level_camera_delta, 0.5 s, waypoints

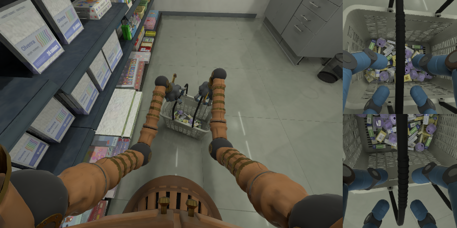R 238 783 693, -12 97 23, -32 -25 91, 56, tips 0 -38 179, 37 0 179, 0 38 179, -38 0 179. L 48 786 717, 37 85 39, 82 -49 30, 56, tips 0 38 179, 38 0 179, 0 -38 179, -37 0 179. Camera 1251, 0 82 58, 100 0 0

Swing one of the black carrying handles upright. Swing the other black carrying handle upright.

R532406468500500501499t500500500i500500500m500500500r500500500 L444418472499500500499t500500500i500500500m500502500r500500500
